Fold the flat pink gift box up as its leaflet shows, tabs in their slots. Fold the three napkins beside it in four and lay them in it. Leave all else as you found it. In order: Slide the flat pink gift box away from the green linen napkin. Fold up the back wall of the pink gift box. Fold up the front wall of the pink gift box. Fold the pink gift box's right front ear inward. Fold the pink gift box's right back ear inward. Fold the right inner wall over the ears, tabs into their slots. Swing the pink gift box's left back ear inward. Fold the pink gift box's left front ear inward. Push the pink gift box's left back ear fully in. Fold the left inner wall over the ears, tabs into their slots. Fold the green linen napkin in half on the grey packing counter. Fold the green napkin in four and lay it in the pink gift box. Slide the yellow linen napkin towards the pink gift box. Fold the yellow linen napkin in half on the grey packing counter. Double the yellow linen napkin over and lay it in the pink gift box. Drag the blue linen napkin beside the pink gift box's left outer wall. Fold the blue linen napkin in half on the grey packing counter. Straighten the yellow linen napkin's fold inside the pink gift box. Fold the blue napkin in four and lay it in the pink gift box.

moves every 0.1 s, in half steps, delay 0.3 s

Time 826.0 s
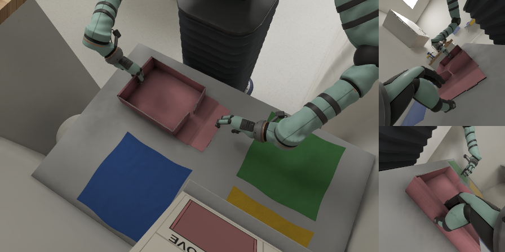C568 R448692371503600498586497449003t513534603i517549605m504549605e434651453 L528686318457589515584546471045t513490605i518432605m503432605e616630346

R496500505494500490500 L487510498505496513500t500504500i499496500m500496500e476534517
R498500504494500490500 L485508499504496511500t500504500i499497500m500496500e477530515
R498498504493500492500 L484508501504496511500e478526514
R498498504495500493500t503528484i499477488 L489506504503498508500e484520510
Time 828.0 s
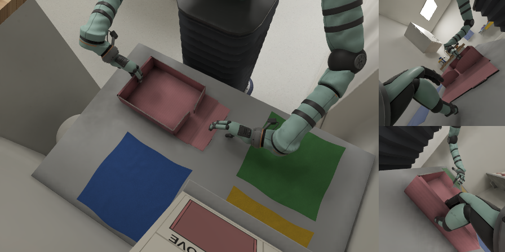C568 R447692372517598488584479450003t513534602i518550605m505550605e436653457 L523690317441579517576561478060t513497605i517425605m503424605e609643352

R499498502490500488500m503491495
R499498502491500487500
R498498504493500488500
R499498502495500493500i497479489m501487493
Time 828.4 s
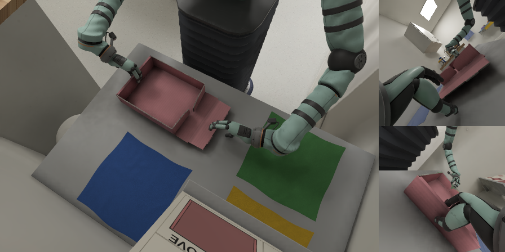C568 R447692372526595482582469452003t513534602i519550605m501549605e437654457 L523690317441579517576561478060t513497605i517425605m503424605e609643352

hold
Rt504525486m501485492
Ri497478489m502486493
L498498504
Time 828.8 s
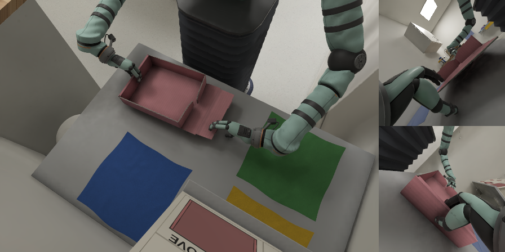C568 R447692372532592478580461454003t513535602i519550605m502551606e438655457 L523690317441579517576561478060t513497605i517425605m503424605e609643352

L488494510e492510507
L478492518e489516513
Rm501485492 L467492526500506500500
L464494529500512500500
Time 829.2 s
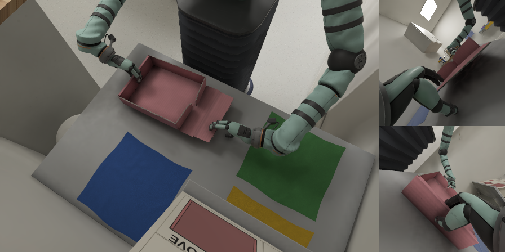C568 R447692372532592478580461454003t513535602i519550605m503551606e438655457 L522690317441579517576561478060t513497605i517425605m503424605e609644353

L467496526500514500500
Rm499483490 L473498523500512500500
R502496501503500504500 L485496513
R504496502506500510500m500484491
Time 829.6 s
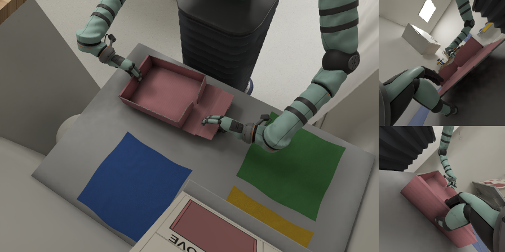C568 R447692372532592478580461454003t513535602i519550605m506551606e438654457 L515689323442579521574561473060t513497605i517425605m503424605e604645353

R504496502508500511500t505525486m504490495
R502498501506500510500
R502498501504500506500
R502498501t502525486i497477488m502489494
